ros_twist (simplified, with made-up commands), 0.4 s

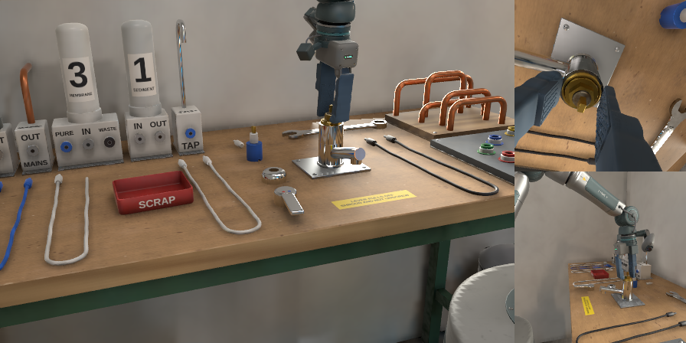R 553 163 116, 13 2 -99, 97 21 13, 41. Camera -399 479 360, 92 -16 -35, -19 -98 -3

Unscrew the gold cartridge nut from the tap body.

twist: {linear: {x: -0.013, y: -0.021, z: -0.003}, angular: {x: 0.00, y: -0.01, z: -1.44}}
gripper: {position: 0.041}
